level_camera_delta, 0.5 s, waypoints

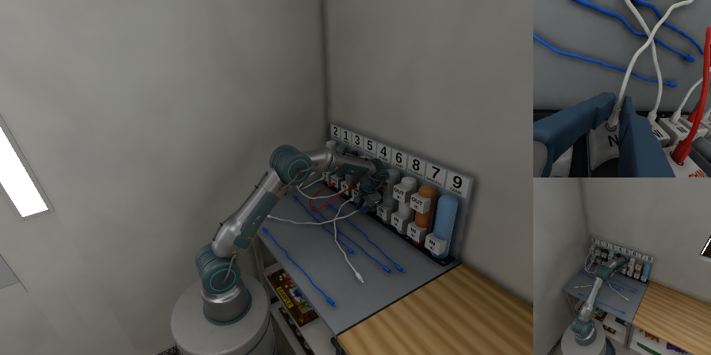R 301 799 1098, -13 91 39, -40 -41 82, 12. Base. Camera 867, -6 48 88, 99 13 0

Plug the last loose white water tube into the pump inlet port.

R493502499501502498507 B500500500
